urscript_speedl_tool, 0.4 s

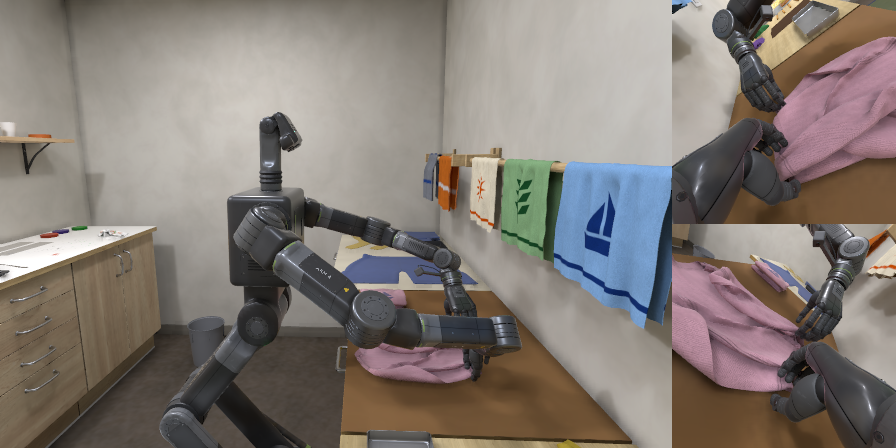R 352 571 976, 0 98 20, 2 -20 98, 26, tips 16 27 124, 21 68 125, 4 68 125, -13 67 122, -28 69 109. L 355 542 1152, 0 100 1, -15 -1 99, 53, tips 15 -13 124, 21 -81 126, 4 -81 125, -13 -81 122, -28 -83 109. Base. Camera 1390, 0 18 98, 100 1 0

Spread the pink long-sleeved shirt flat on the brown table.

speedl(in_tool([-0.001, 0.000, 0.001, 0.00, 0.00, 0.00]), a=5) # right
rq_move(241) # right
set_thumb([0.001, 0.028, -0.008]) # right
set_index([0.000, -0.015, -0.003]) # right
set_middle([0.000, -0.010, -0.003]) # right
set_ring([0.000, -0.005, -0.002]) # right
set_little([0.000, -0.005, 0.000]) # right
speedl(in_tool([-0.001, -0.001, 0.005, 0.00, 0.00, 0.00]), a=5) # left
rq_move(145) # left
set_thumb([0.000, -0.007, 0.000]) # left
set_index([0.001, 0.009, 0.000]) # left
set_middle([0.000, 0.005, 0.000]) # left
set_ring([0.000, 0.009, 0.000]) # left
set_little([-0.001, 0.010, 0.000]) # left
set_base([0.000, 0.000, 0.000])
